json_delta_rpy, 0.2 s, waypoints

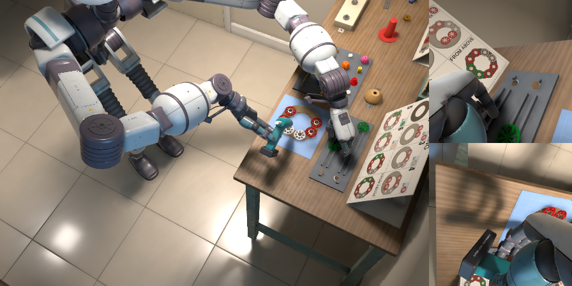R 752 130 176, 99 8 -11, -14 44 -89, 39, tips 25 50 154, 33 97 156, 6 121 155. L 904 331 37, 3 -1 -100, -93 37 -3, 37, tips 23 -18 143, 22 -98 144, 9 -54 93. Base. Camera 1204 -448 1476, -39 29 -88, 70 71 -8

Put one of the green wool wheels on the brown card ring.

{"right": {"position": {"x": -0.6, "y": -0.3, "z": 0.8}, "rotation": {"roll": 0.1, "pitch": 0.0, "yaw": 0.0}, "grip": 0.20, "thumb": {"thumb_x": 6.3, "thumb_y": 23.1, "thumb_z": -9.1}, "index": {"index_x": -2.8, "index_y": -23.9, "index_z": -4.7}, "middle": {"middle_x": -0.1, "middle_y": -0.2, "middle_z": 0.0}}, "left": {"position": {"x": -2.2, "y": -0.9, "z": -14.4}, "rotation": {"roll": 0.2, "pitch": -0.2, "yaw": 0.0}, "grip": 0.25, "thumb": {"thumb_x": 2.1, "thumb_y": -5.2, "thumb_z": -8.2}, "index": {"index_x": 2.1, "index_y": 4.8, "index_z": -8.3}, "middle": {"middle_x": 0.0, "middle_y": 0.0, "middle_z": 0.1}}}
